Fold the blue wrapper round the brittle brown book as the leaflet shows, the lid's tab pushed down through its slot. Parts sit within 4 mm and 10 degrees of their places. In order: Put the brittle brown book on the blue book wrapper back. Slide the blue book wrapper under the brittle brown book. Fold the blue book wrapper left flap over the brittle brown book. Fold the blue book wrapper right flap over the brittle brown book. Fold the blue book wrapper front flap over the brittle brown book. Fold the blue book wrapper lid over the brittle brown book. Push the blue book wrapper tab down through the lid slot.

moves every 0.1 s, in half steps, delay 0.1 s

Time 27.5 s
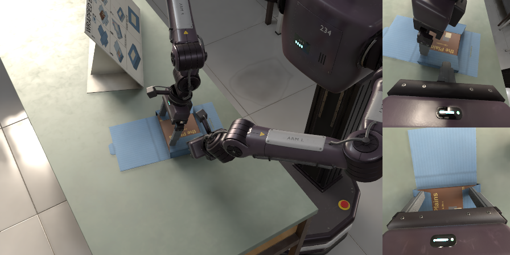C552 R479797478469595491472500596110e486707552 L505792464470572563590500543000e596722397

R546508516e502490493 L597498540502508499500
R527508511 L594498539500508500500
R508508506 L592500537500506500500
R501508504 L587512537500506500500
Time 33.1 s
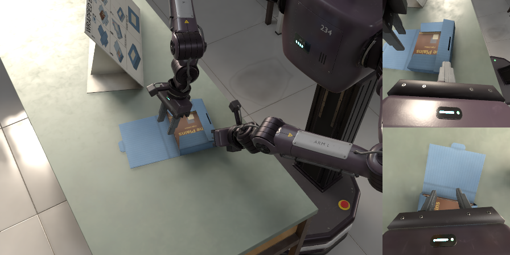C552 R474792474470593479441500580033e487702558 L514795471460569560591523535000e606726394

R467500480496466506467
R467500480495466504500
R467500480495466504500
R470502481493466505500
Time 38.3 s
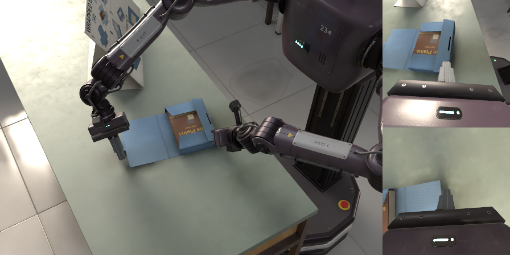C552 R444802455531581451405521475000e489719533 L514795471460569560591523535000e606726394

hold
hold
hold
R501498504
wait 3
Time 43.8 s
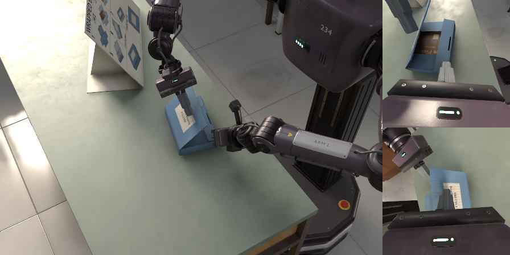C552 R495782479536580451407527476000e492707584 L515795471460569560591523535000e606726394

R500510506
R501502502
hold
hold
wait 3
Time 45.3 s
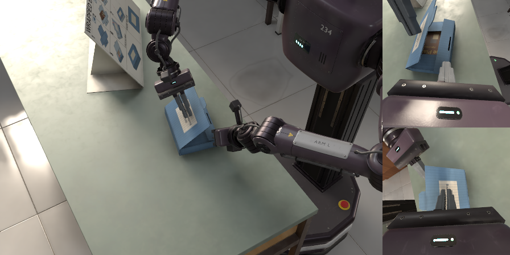C552 R493784479537579451407527474017e492708583 L515795472459569559591523535000e606726394

R481506494497500499540 L517508507
R480506492496500499538 L515508507
R480506492496500499500 L515508507499502498500
R480508492496500499500e493498487
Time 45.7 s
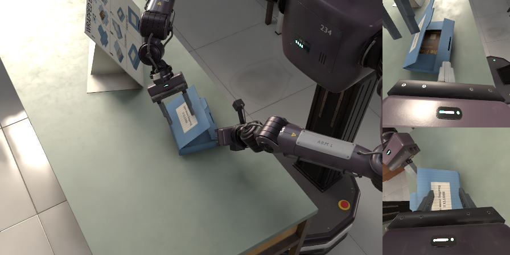C552 R488785477538577449408528473070e491708581 L518796472460570559591523534000e608726393

R481512494496500501500
R489520498497500503500
R500530500497500503500
R505534502498500505500
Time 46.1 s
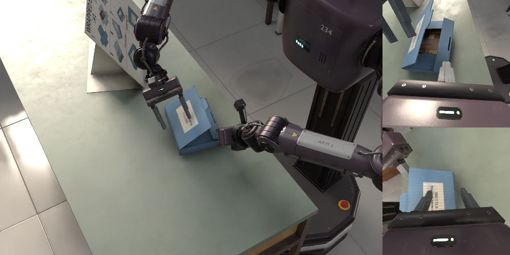C552 R485790476537576447407526472070e490709580 L518796472460570560591523534000e608726393

R510532505498500505500
R515524505498500505500
R519514506499500504500 L506504504
R515506505 L512494509499496498500
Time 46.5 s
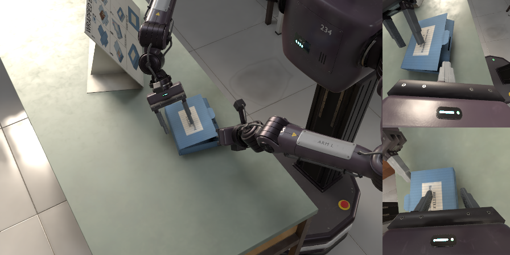C552 R488795477535577446407522472070e490712581 L518796472460570560591523534000e608726393

L520486514501492496500
R505502502 L517492517502486493500
R507504502 L512502517503482490500
R507506502 L509506518504480488500
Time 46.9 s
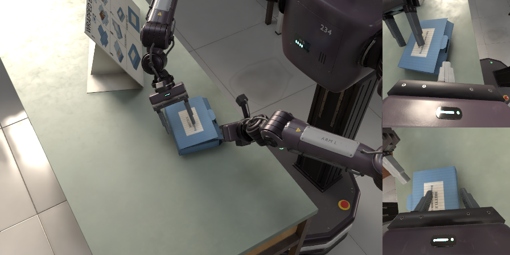C552 R488796477534577446406522472070e491712582 L521795476458571556588518543000e609726393

R507504502 L509506518504480488500
L510506516507480489500
L510506516507478489500
L509506518507478489500
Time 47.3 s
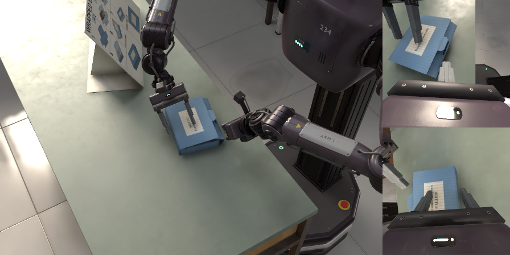C552 R489796477534577446406522472070e491712582 L522797479456573552581508558000e607729394

L506508517507480491500
L502518512506476494500
L494526506505472496500
L485518501502476499500
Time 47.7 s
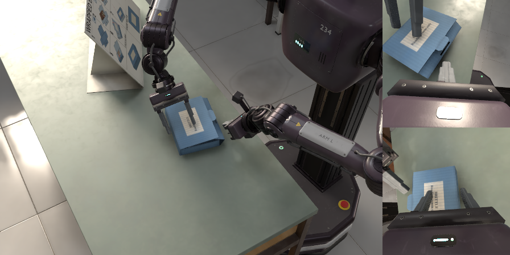C552 R489796477534577446406522472070e491712582 L522801482451573547569500572000e606733395

L477504495500482500500
R507502502 L476496494500490500500e482494504
R510502503 L478494493500496500500
R507506502 L487494494
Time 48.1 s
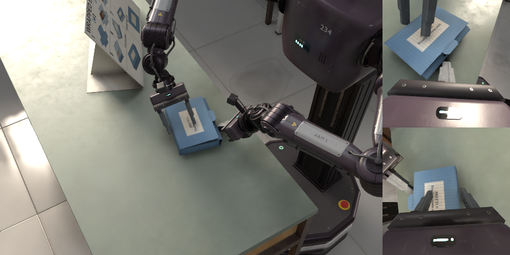C552 R489796478534577446407522472070e491712582 L517801481447573543563500578000e603733396

R504508501 L499494496500498500500
L506476500501492502500
L511458507501486504500
R504502501 L504460524505482509500
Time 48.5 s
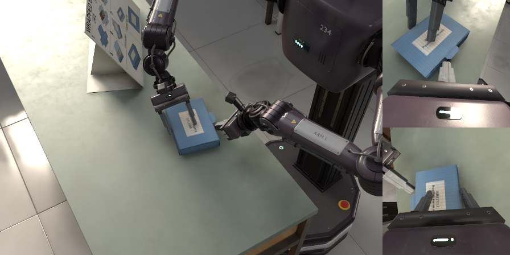C552 R490797478534577446407522472070e491712582 L517796481444572540558500581000e603732396

L489474540509476514500
L483486542510478516500
L485494535508482516500
L492498520504490511500
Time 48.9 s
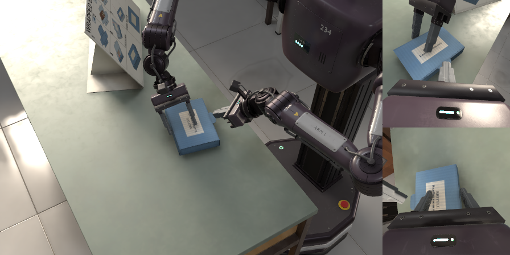C552 R490797478534577446407522472070e491713582 L513792490430563535544500590000e600738398

R502500499
hold
hold
L510508499
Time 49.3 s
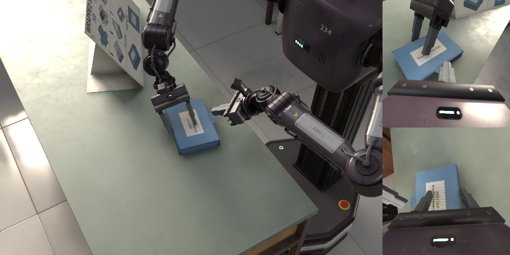C552 R490797478535577446407522472070e491713582 L513792490429562534543500590000e600739399

L516516497
R502498499 L517518494
L515518495
L509518497
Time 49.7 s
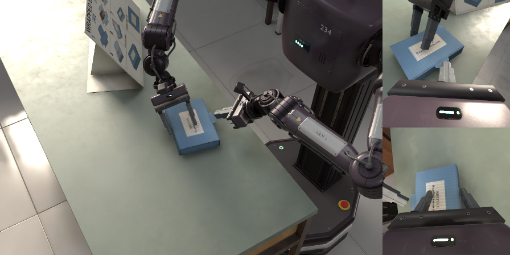C552 R490797478535577446407523472070e491712582 L516796489429562534543500590000e603741398

L504520499
L499518498
L496512499
R503494501 L496502499
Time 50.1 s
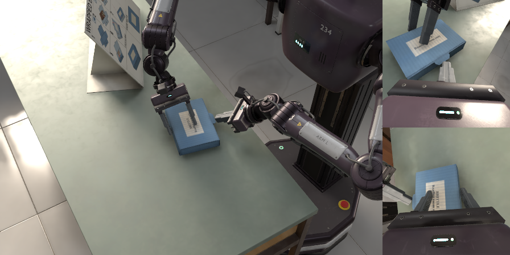C552 R490797478534577446407522472070e491712582 L516800489429562534543500590000e603743399

R503488501 L497494499
R504488499 L497490499
R504490499 L497490499
R502492499 L497490499
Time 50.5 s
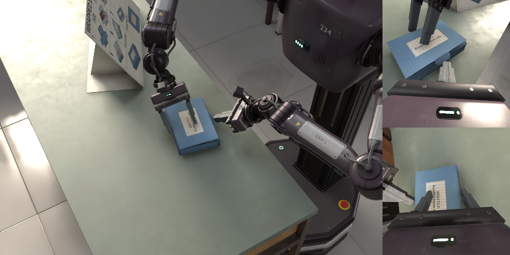C552 R490796478534577446407522472070e491712582 L515799489429562534543500590000e603742399

R502492499 L499492498
L502496499502500499500
L502500499
hold
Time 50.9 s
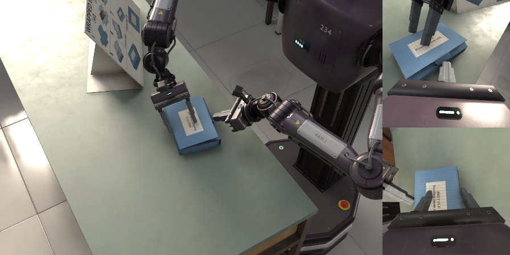C552 R490795478534577446407522472070e491712582 L514798489429562535543499590000e603741398

hold
hold
L502498499
L497498499
L495498498
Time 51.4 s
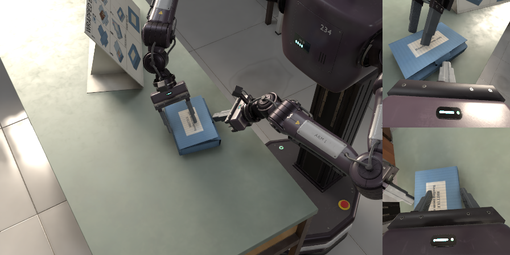C552 R490795478534577446407522472070e491712582 L514798489429562535543499590000e602741398

L497500497
L495502498
L495502498
L495502498
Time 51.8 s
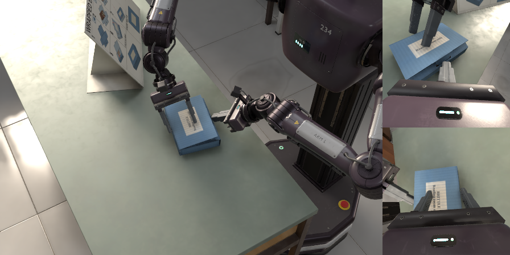C552 R489795478534577446406522472070e491712582 L513797488429561535544499590000e602741399

L495502498
hold
hold
hold
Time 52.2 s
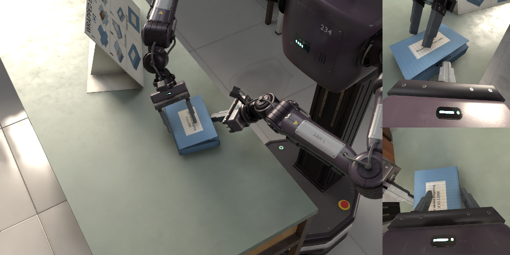C552 R489795478534577446406522472070e491712582 L513798488429561535544499590000e602741399

R504504501
R504506501
R504510501
R504512501 L499502498
R504514501
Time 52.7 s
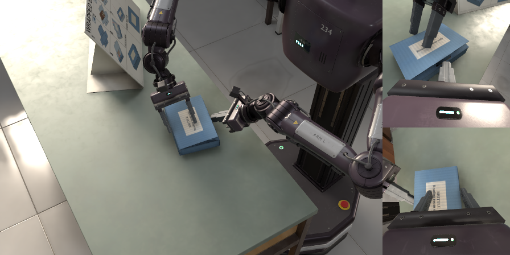C552 R489795478534577446407522472070e491712582 L513798488429562535544499590000e602741399

R504514501 L502502499
R504514501
R504514501 L502502499
hold
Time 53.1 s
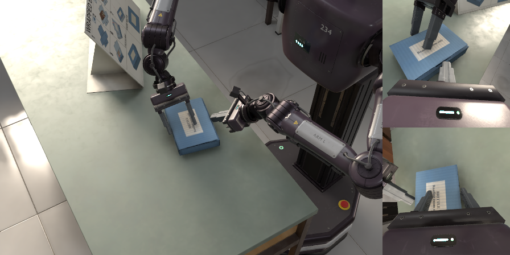C552 R489797477535577446407522472070e491713582 L513798488429561535544499590000e602741399

hold
L502502499
hold
hold
R503492501 L511496502
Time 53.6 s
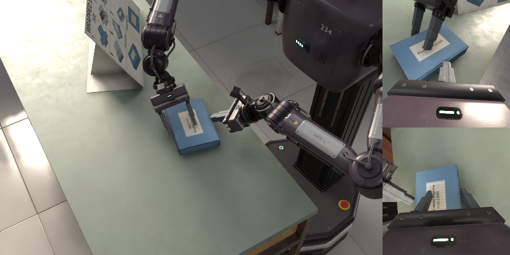C552 R489797478535576446407523472070e490713581 L513798488429561535543499590000e602741399

R501478502501502502500 L520490503
R494456508499506504500e510482516 L522478496
R489450523499510504500 L515470484497502499500
R488470551497518510500 L504478458496506495500
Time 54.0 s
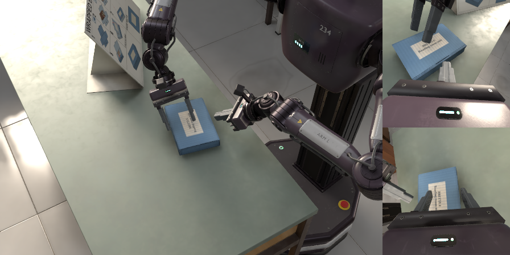C552 R488790480531577444405521476070e493710587 L516794487430562534544500590000e605739397

R491498575496528514500 L492494435497508491500e525458481
R493508587496534514500 L486500424495508491500
R494508589496534514500 L488500424495510491500
R494508591498532513500 L487498422495510491500
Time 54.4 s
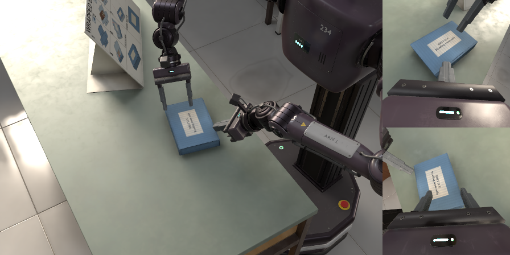C552 R485791498508577437401510499070e509719609 L513793471436568537550500587000e611731393

R495512587498532513500 L488502424495508491500
R496524578498530513500 L489516432495508493500
R497536563500526511500 L489528446496508495500
R501542527502514506500 L492538477
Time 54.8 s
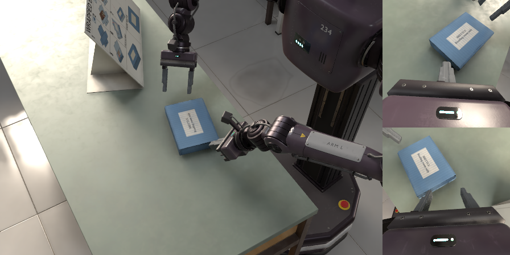C552 R484796516487576437402501522070e530727623 L510796457442572538555500583000e613728392

R504540494501504502500e478482491 L494542508499500498500
R506524481e465476485 L496526518
R508506480 L497506520
R510496481 L498496520
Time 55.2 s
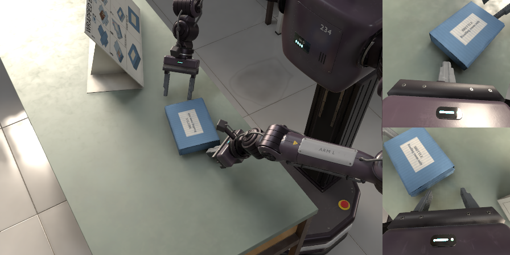C552 R485802513485577437403500523070e526724621 L509802459443573538555500583000e610731394

R508494487 L501494515
R506496492 L501496508
R502496499 L502498499
R497490520 L507492478
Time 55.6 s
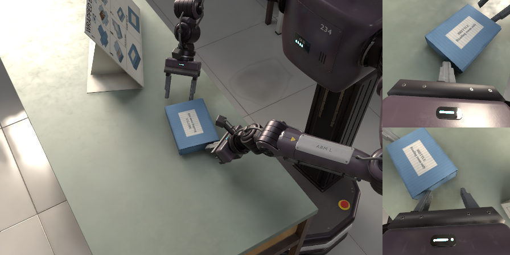C552 R485801511485576437403500523070e524723620 L508802461443573538555500583000e608731394

R494486536 L513484464
R497488527 L512486474
L507496491
hold
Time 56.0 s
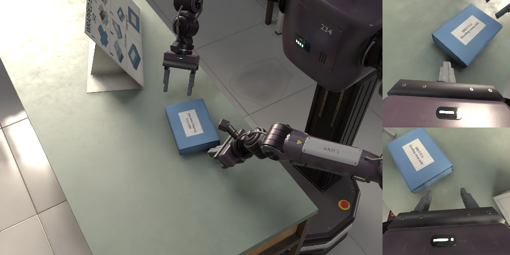C552 R484799516485576437403500523070e530724623 L510799456443573538555500583000e612729393

hold
hold
hold
hold
